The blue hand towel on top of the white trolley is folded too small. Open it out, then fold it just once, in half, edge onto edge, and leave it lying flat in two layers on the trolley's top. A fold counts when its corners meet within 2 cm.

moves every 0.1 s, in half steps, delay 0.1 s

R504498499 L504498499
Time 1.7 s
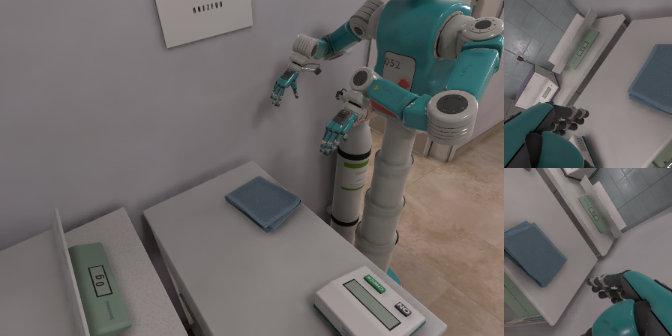C538 R522616485500600500416500446064t510492581i514569582m503570583r492570580l481569568e567595536 L545618422500600500584500554064t510508581i514431582m503430583r492430580l481431568e592584389

R501498484500494500500 L506490489499502502500
R497496457500486500500 L507474473499504504500
R494494427500476500500 L509456452498506508500
R490492405500470500500e416502446 L512442435495508509500
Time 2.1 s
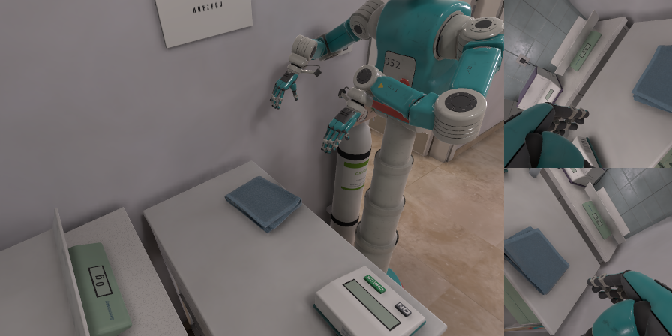C538 R521616478500600500420500440064t510492581i514569582m503570583r492570580l481569568e562595535 L546614419498600499585502552064t510508581i514431582m503430583r492430580l481431568e593583387

R489492396500466500500e424520422 L513432425494510511500
R489488394499462502500 L515430425496510511500
R495478410499460502500 L515430425496510511500
R500468435499460502500 L515430427494510511500
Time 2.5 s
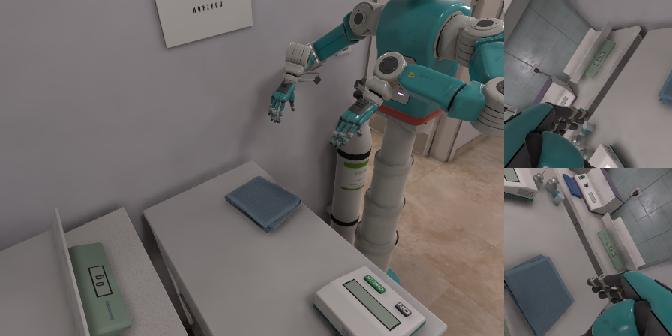C538 R518614457500600500438500422064t510492581i514569582m503570583r492570580l481569568e547597521 L548601403490599497588510546064t510508581i514431582m503430583r492430580l481431568e606574378

R499462456500462500500 L515430427494510511500
R501458465498462499500 L514430429494510511500
R500458466498462499500 L513430426494508511500
R500458466500462500500 L513432426494508511500
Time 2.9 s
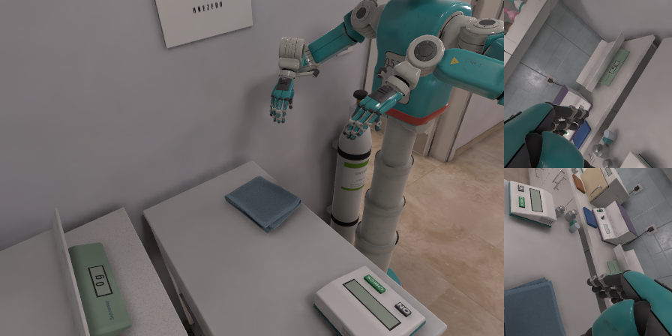C538 R517606447500600500463500407064t510492581i514569582m503570583r492570580l481569568e539596509 L550586387482598494590519539064t510508581i514431582m503430583r492430580l481431568e620567375

R500458466500462500500 L513432426496510511500
R500458466500460500500 L513432426494510511500
R500458466498460499500 L513430426494510511500
R500458466498462499500 L512430428494510511500
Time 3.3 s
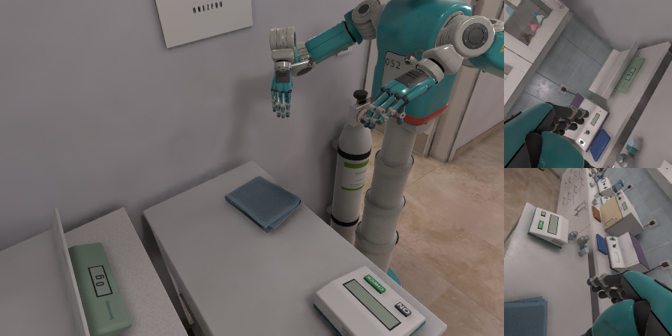C538 R517598439500600500491500400064t510492581i514569582m503570583r492570580l481569568e534591500 L552571370474596492591527532064t510508581i514431582m503430583r492430580l481431568e627563375

R499458468500462500500 L511438438495510509500
R501460469499462502500 L509452452496508507500
R501460469499462502500 L507470471
R499458468500462500500
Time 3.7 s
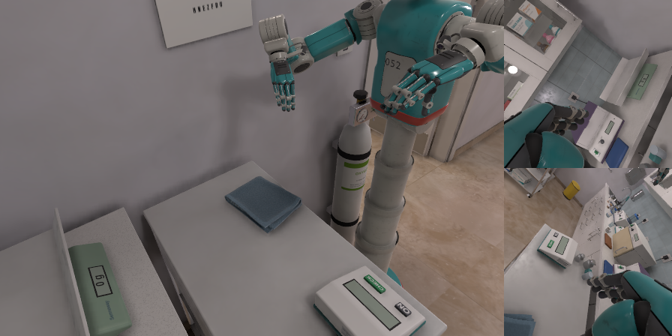C538 R517589431500600500519500402064t510492581i514569582m503570583r492570580l481569568e530584489 L554559357467594492591534525064t510508581i514431582m503430583r492430580l481431568e626560375

R499458468500462500500 L501496503
R501458469500462500500
R501462475498466499500 L501500504499500502500
R500470479498472499500
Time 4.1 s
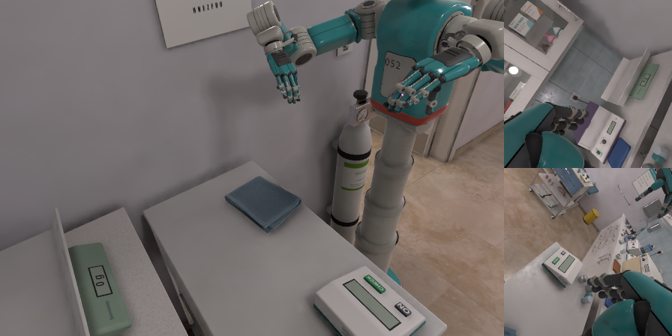C538 R516580424500600500546500411064t510492581i514569582m503570583r492570580l481569568e529574478 L554558357467594491591534525064t510508581i514431582m503430583r492430580l481431568e625560375

R501482490500482500500
R503492499
L502498507
hold
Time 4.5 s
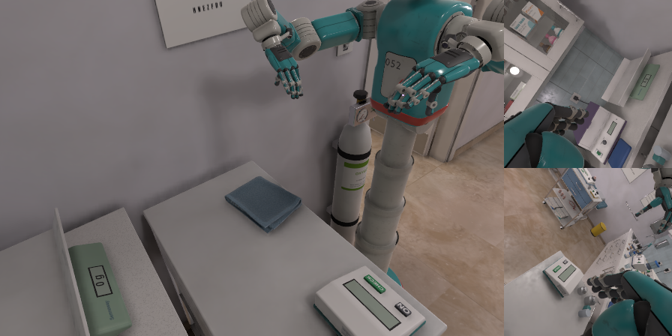C538 R516577421500600500556500417064t510492581i514569582m503570583r492570580l481569568e531567472 L554559356466594491590535525064t510508581i514431582m503430583r492430580l481431568e626560375

hold
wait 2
R506500508 L503498505
R505500510
hold
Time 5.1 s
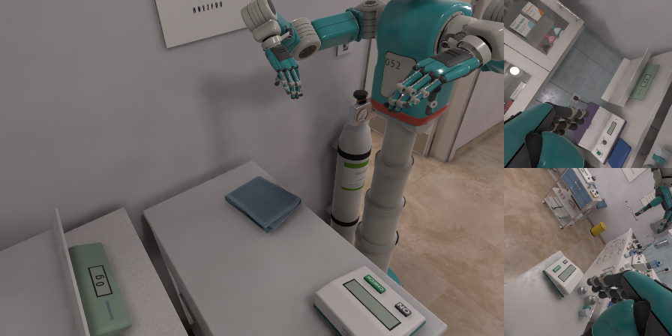C538 R516577421500600500555500417064t510492581i514569582m503570583r492570580l481569568e531567472 L554559357466594491590535525064t510508581i514431582m503430583r492430580l481431568e626560375

L500498506
hold
hold
R505502506 L503500505
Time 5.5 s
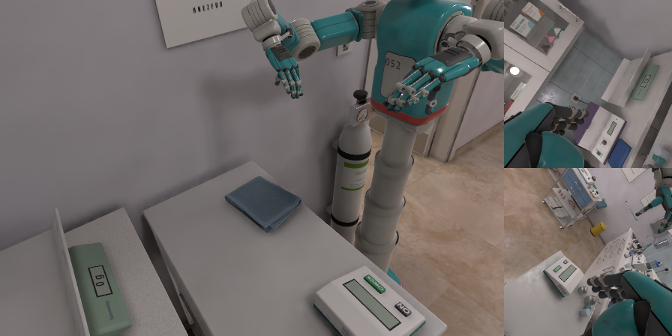C538 R516577421500600500555500417064t510492581i514569582m503570583r492570580l481569568e531567472 L554558357466594491590535525064t510508581i514431582m503430583r492430580l481431568e626560375

R505508506e502506494 L503506505e494506500
R503514505e502516492 L501516504e490518499
R503522505e502524492 L501524504e488530498
R503530505e502530492 L501528503e487536500
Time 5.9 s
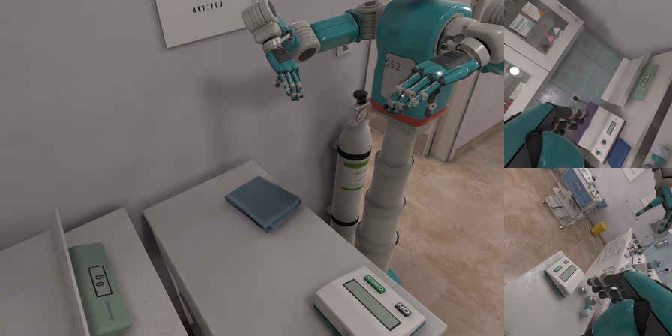C538 R517579421500600500555500417064t510492581i514569582m503570583r492570580l481569568e531570472 L554560357466594491590535525064t510508581i514431582m503430583r492430580l481431568e626562375

R503536503e502534494 L501536504e490540499
R503544505e499542496 L501544504e492546498
R503548505e499546496 L503546505e492550498
R503546505e499544496 L503544505e490548499
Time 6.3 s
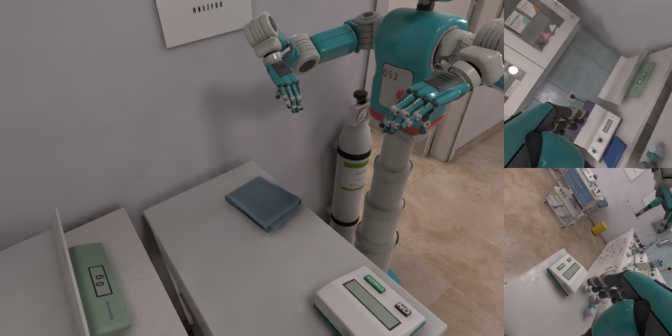C538 R516587421500600500555500417064t510492581i514569582m503570583r492570580l481569568e531578472 L554568357467594491590535525064t510508581i514431582m503430583r492430580l481431568e625571375

R503540505e499540496 L501540504e490544499
R503540505e499540496 L501540504e488544498
R503540505e499540496 L501540504e490546499
R503538503e500538494 L501538504e490542499
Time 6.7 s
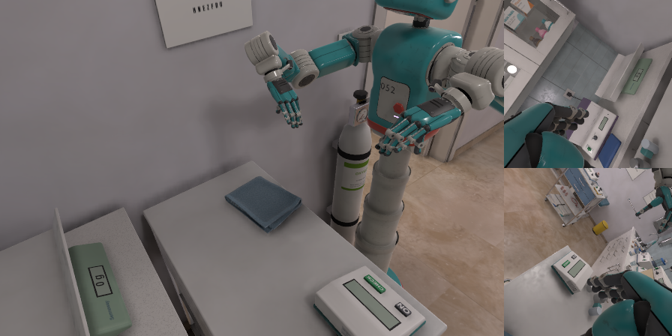C538 R516596421500600500555500417064t510492581i514569582m503570583r492570580l481569568e530588471 L554578357466594491590535525064t510508581i514431582m503430583r492430580l481431568e625581375

R503540505e499540496 L503538505e490542499
R503538505e499538496 L503538503e490542499
R503534505e499534496 L501534503e488540498
R503534503e499534496 L501532504e490536499
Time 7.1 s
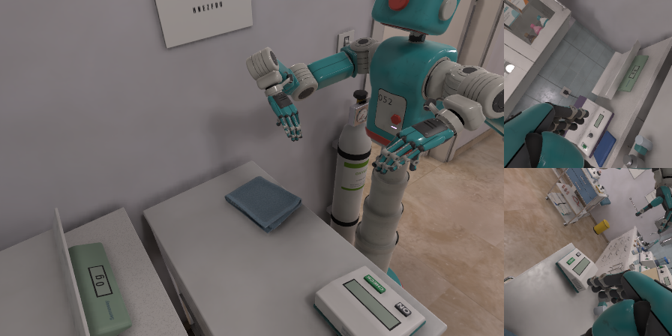C538 R516605421500600500555500417064t510492581i514569582m503570583r492570580l481569568e530597471 L554586357467594491590535525064t510508581i514431582m503430583r492430580l481431568e625590374

R503536503e499536496 L501536504e490538497
R503534505e497536495 L501534504e490540499
R503538505e497540495 L501538504501500498500e488544498
R503544505e497544495 L503544503e490548497
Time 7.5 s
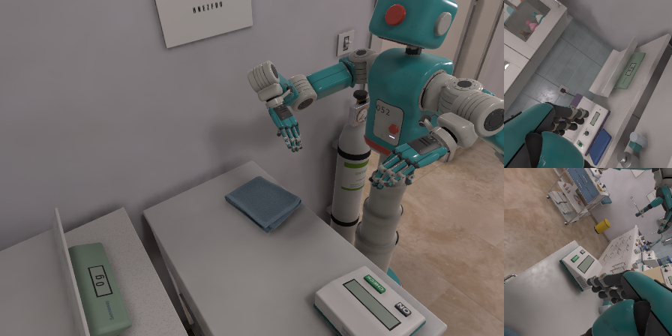C538 R516613421500600500555500417064t510492581i514569582m503570583r492570580l481569568e529605471 L554594357466594491590535525064t510508581i514431582m503430583r492430580l481431568e624598374

R503544505e499544496 L501542503e492548498
R503538505e499538496 L501536503e492540498
R503532503e497532495 L503532505e492536498
R503534503e497534495 L503534505e492540498
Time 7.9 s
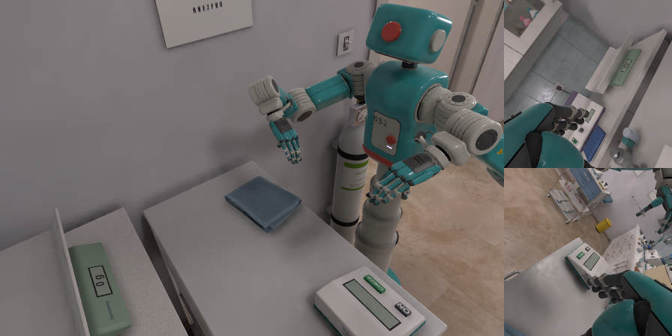C538 R516622421500600500555500417064t510492581i514569582m503570583r492570580l481569568e529615471 L554603357467594492591534525064t510508581i514431582m503430583r492430580l481431568e623607374

R503538505e497538497 L501536504e492542498
R501538504e497538497 L501538504e492542498
R501538504e497538495 L501538504e492544498
R503536505e497538495 L501536503e492542498
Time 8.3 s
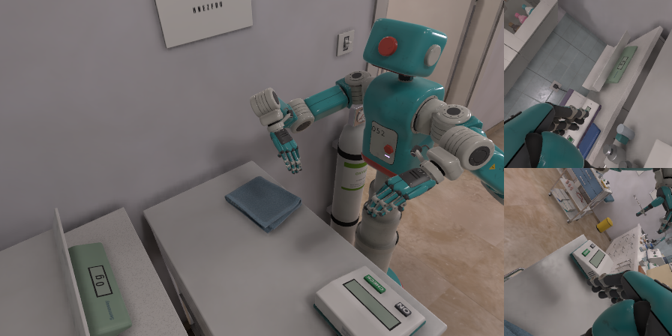C538 R516630421500600500555500417064t510492581i514569582m503570583r492570580l481569568e528624471 L554611357467594492591534525064t510508581i514431582m503430583r492430580l481431568e623616373

R503536503e497538495 L501536503e492542498
R503540503e497540497 L501538504e492544498
R503536503e497538495 L501534504e490542497
R501536504e497538495 L501536504e490542497
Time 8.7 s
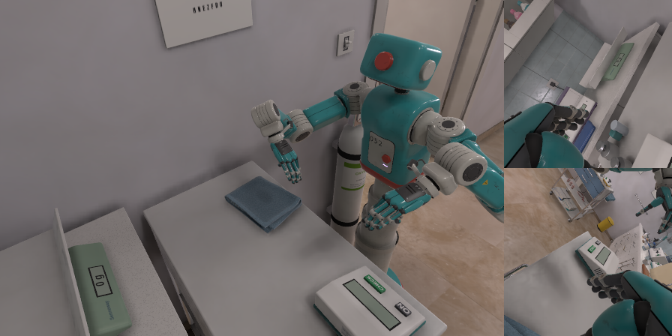C538 R516638421500600500555500417064t510492581i514569582m503570583r492570580l481569568e528633470 L554619357467594492591534525064t510508581i514431582m503430583r492430580l481431568e623625373

R501538504e497538497 L503538503e492544498
R503536505e497536497 L503536503e492540498
R503532503e497534497 L501530504e492536498
R503534503e495536494 L501532504e490538497
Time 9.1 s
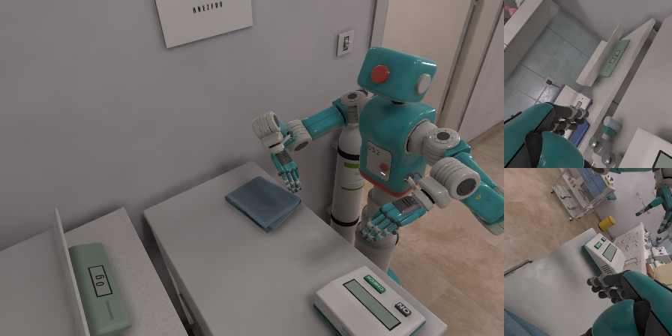C538 R516646421500600500555500417064t510492581i514569582m503570583r492570580l481569568e527641470 L554627357467594492591534525064t510508581i514431582m503430583r492430580l481431568e622633372

R501536504e495540494 L501536503e490544497
R501540504e495542496 L501540503e490548497
R503540503e495542496 L501540504e490548497
R503538503e495542494 L503538505e490546497
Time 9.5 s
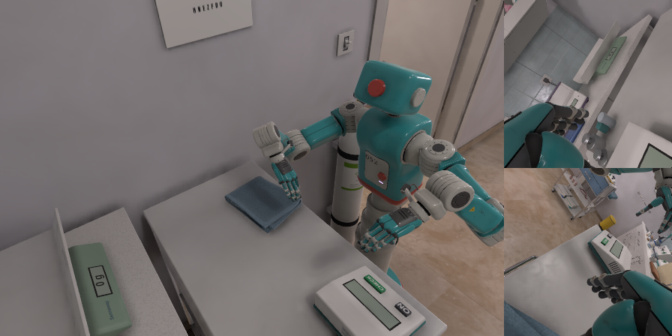C538 R516654421500600500555500417064t510492581i514569582m503570583r492570580l481569568e526650470 L554635357467594492591534525064t510508581i514431582m503430583r492430580l481431568e622642372

R503532505e495538494 L503532503e489544496
R503526505e495532494 L501526503e485540495
R503518505e497522495 L501518504e486530498
R501510503e499512497 L503510505497500501500e490518499
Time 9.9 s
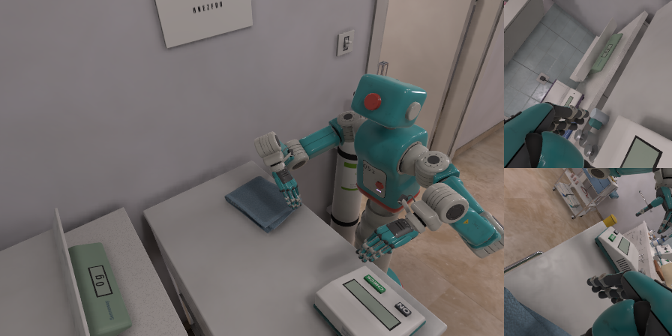C538 R517661422500600500555500417064t510492581i514569582m503570583r492570580l481569568e525659469 L554642357467594492591534525064t510508581i514431582m503430583r492430580l481431568e620651371

R503504503
hold
hold
hold
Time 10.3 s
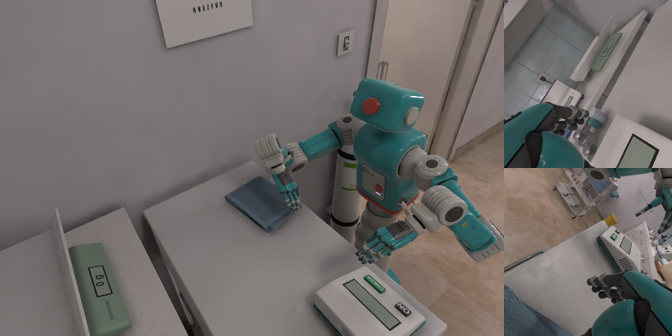C538 R517662422500600500555500417064t510492581i514569582m503570583r492570580l481569568e525661469 L554643357467594491590535525064t510508581i514431582m503430583r492430580l481431568e620653371

R495520494507500504500
R492540487515500511500e499492496
R487552481522500515500e500484494
R487556481522500515500e501484490
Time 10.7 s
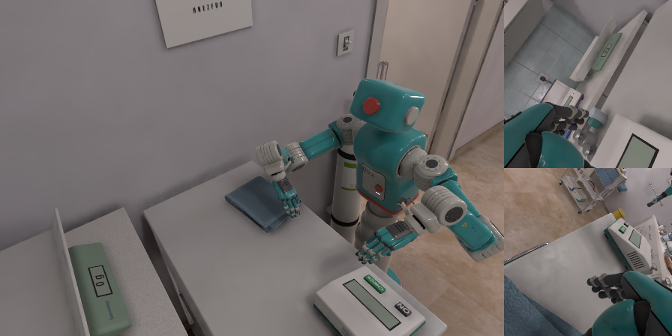C538 R515668419495600508555509417064t510492581i514569582m503570583r492570580l481569568e525660469 L554644357467594491590534525064t510508581i514431582m503430583r492430580l481431568e620653371

R492548487515500511500e502492492
R497536497
R499526502
R503520503
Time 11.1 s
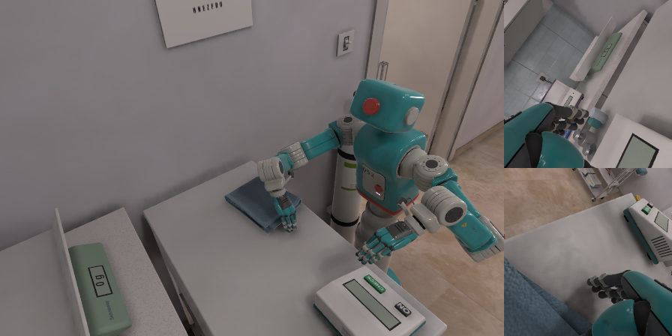C538 R513677417489598517554521418064t510492581i514569582m503570583r492570580l481569568e525659468 L554644357467594491590534525064t510508581i514431582m503430583r492430580l481431568e620654371

R503512505
hold
hold
Rm501501502
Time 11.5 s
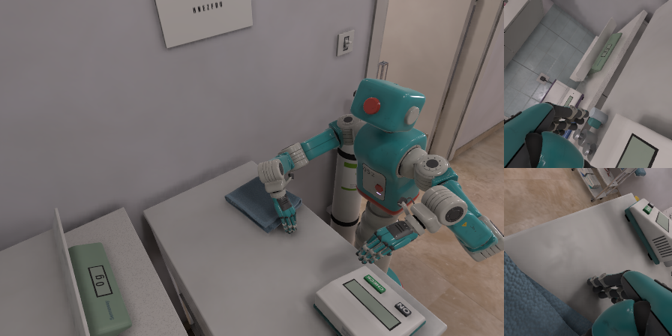C538 R513678417489598516554519418064t510492581i514570582m502569581r492570580l481569568e525660468 L554644357467594491590535525064t510508581i514431582m503430583r492430580l481431568e620654371

R503508503t500502500i500499500m501497501r500495500l500497502
R509504492499500497500t500507502i500496501m501495501r500492500l500494503
R517500480492500493500t500516503i500492502m501492501r500492500l500493503
R530496463488498492500t501521502i500489502m500493501r500494500e509494480
R540492452488498492500t501514501i500494501m500496500e511486472
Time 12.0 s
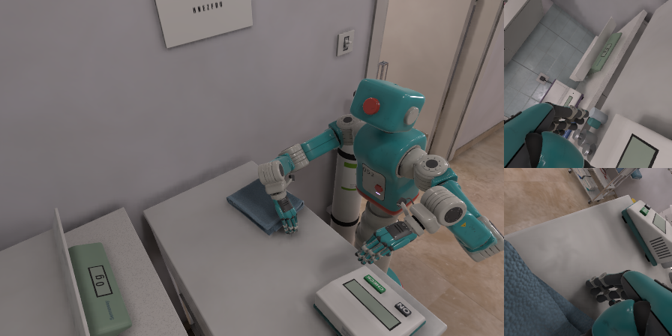C538 R515678414491599513555515418058t510496582i514565583m503564582r492563580l481563570e525661467 L554644357467594491591534525064t510508581i514431582m503430583r492430580l481431568e619654371

R545492443488500492500t501514500i500495500m500496500r500498500l500499501
R546496441489502494500t500494498i500503498m500499500
R544498440489506501500t500494498i500503498
R544498440490510505500t500496499i500500499m500499500r500498500l501498501
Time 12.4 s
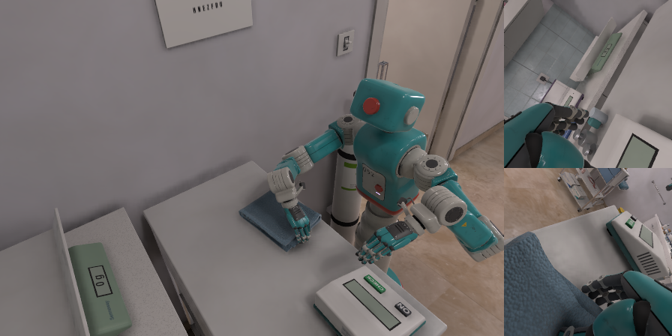C538 R523677402496600505555506417040t510508583i514558584m503558582r492559580l481561571e528659461 L554644357467594491590535525064t510508581i514431582m503430583r492430580l481431568e620653371

R544498440490512505500t500502500i500499500m500498500r500494500l500494501e525484462
R543498442492512506500t501511500i500494500m500495500r500494500l500494500e526476464
R536498453492510506500t500504500i500498500m500499500e524478472
R525498466494508505500t501509500i500495500m500498500r500497500l500498500e521482479
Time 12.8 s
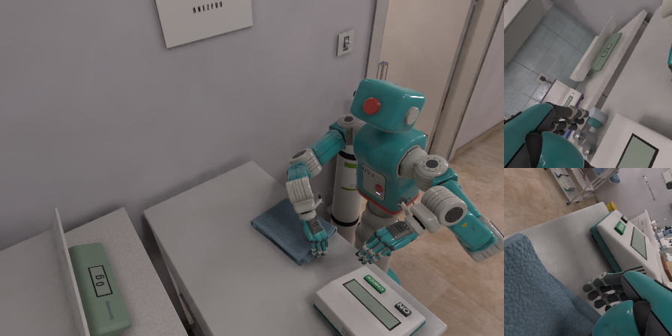C538 R532677388492600499548503412043t510505582i514558583m503556583r492554580l482555573e534656453 L554644357467594491590534525064t510508581i514431582m503430583r492430580l481431568e620653371

Rt500502500i500498500r500496500l500497500e512488489
R503500503t501509499i500495500m500497500
R499500510498500499500t501516497i500491499m500494499r500497500l500497500
R498500512t501518496i500490499m500493499r500497500l500497500e493498508
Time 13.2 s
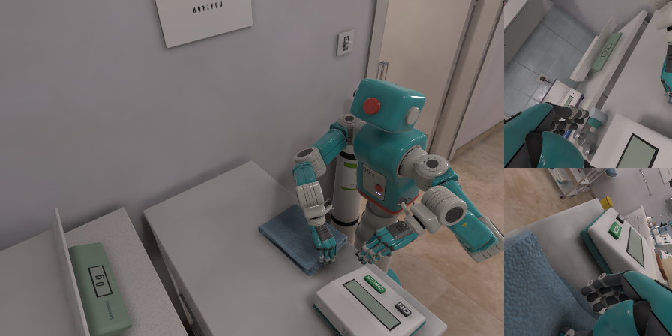C538 R535677384490599497545502411033t510510582i514553583m503554583r492550580l482551572e536653451 L554644357467594491590535525064t510508581i514431582m503430583r492430580l481431568e620653371

R499500510t501515496i500491498m500493499r500495500l500496500e494492506 L501498503
R499498510t501511497i500492499m500493500r500494500l500494500e496494505
R499498510i500494499r500494500l500494500e497494503
R498500512t501507498i500494499m500495500r500495500l500495500
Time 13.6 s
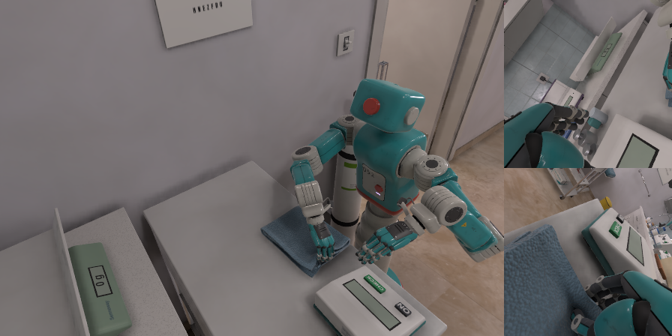C538 R534677385490599497545501411008t511526579i514543582m503546582r492545580l482547572e534653453 L554644357467594491590534525064t510508581i514431582m503430583r492430580l481431568e620653371

R498500512t501508497i500493498m500495499r500496500l500496500
R498500512t501509497i499492498m500495499r500496500l500497500
R499498510l500497500
R499498510t501510496i500492498m500495499r500497500
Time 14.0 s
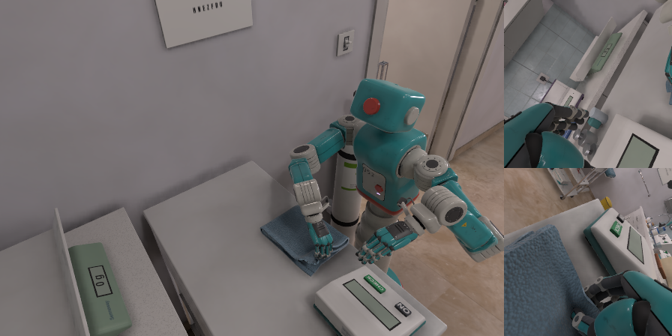C538 R534677386490599497545501411005t511527580i514542582m503542582r492540581l481541572e532652454 L554644357467594491590534525064t510508581i514431582m503430583r492430580l481431568e620653371

R499500510i500491497r500497499l500498500
R499500510t501511495m500495498
Rm500495498r500497499
R503498505i500491497l501499500
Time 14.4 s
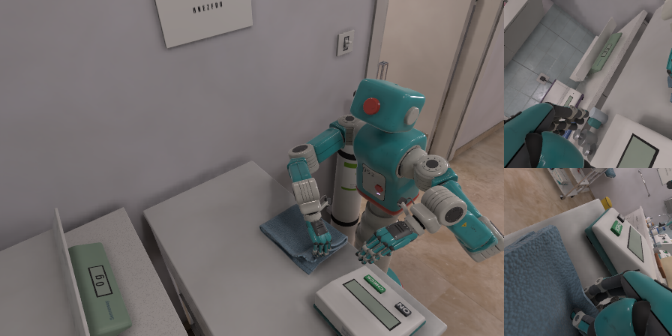C538 R533677388490599497545501411005t511527580i514541582m503541583r492538581l481538572e531653455 L554644357467594491590534525064t510508581i514431582m503430583r492430580l481431568e620653371

R503488505
R501474504m500495498l500499500
R500460508i499491497
R496450513
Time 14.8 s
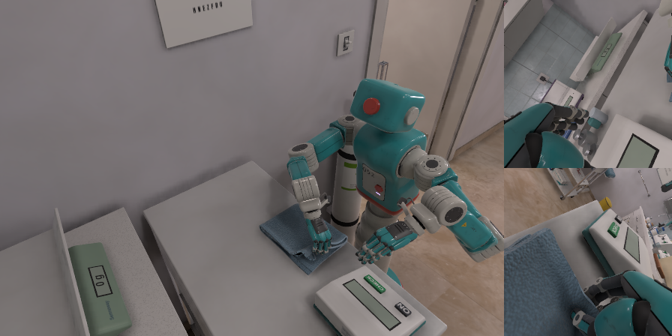C538 R533674388490599497545501411004t511527580i514541582m502541582r491537580l482537572e531651455 L554644357467594491590534525064t510508581i514431582m503430583r492430580l481431568e620653371

R491448520t501512495
R491454522m501495498
R495472515i500490497
R500490508
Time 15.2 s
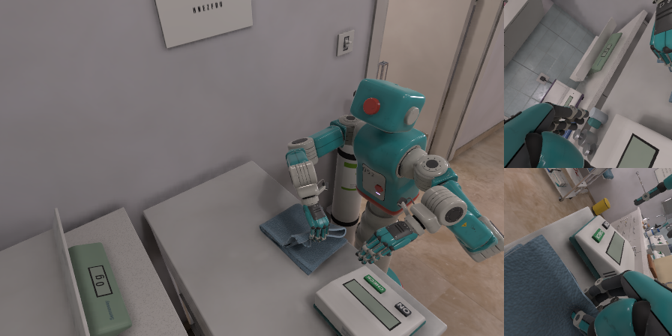C538 R531664391490599497545501411004t510527580i513541582m502541582r491537580l482537572e531646456 L554644357467594491590534525064t510508581i514431582m503430583r492430580l481431568e620653371

Rr500498500
Rm500494498l500499500
hold
hold
R491486520501500498500
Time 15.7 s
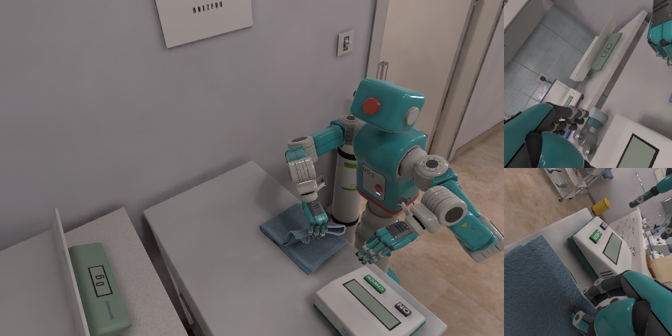C538 R531663391490599497545501411004t511526580i514540583m503540583r491536581l482536572e531645457 L554644357467594491590534525064t510508581i514431582m503430583r492430580l481431568e620653371

R477472539502500494500
R464456560503500490500t501513494r501498499
R456446572504500489500
R452446579503500490500
